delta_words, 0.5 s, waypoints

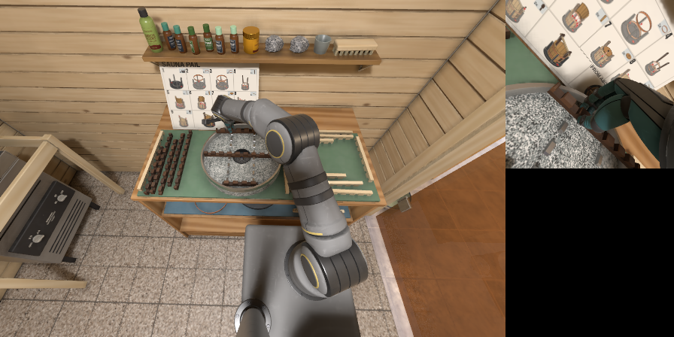R -94 615 580, 5 100 -6, 2 6 100, 8, tips 12 29 104, 20 49 105, 6 50 105. Base. Head 2 58. Camera 718, 0 85 52, 100 0 0

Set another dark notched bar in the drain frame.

R down 6 near 2 tipnear 1 cw 1 close 8t502516494i499492497m499492496 B500500500
